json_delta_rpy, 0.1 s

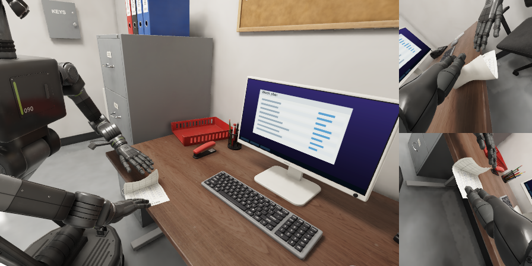R 475 -205 740, 18 6 -98, 7 99 8, 29, tips 56 104 75, 27 143 97, 4 153 102, -17 145 98, -39 121 88. L 397 42 765, 30 -19 -93, -79 50 -36, 30, tips 55 -104 74, 26 -143 97, 4 -154 102, -17 -145 97, -40 -122 86. Camera 749 -667 1285, -10 91 -39, 99 12 2

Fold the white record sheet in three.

{"right": {"position": {"x": 8.5, "y": 13.1, "z": -1.7}, "rotation": {"roll": -0.3, "pitch": 1.0, "yaw": -0.2}, "grip": 0.30}, "left": {"position": {"x": -3.4, "y": 2.5, "z": 0.1}, "rotation": {"roll": 0.2, "pitch": 0.3, "yaw": 0.5}}}
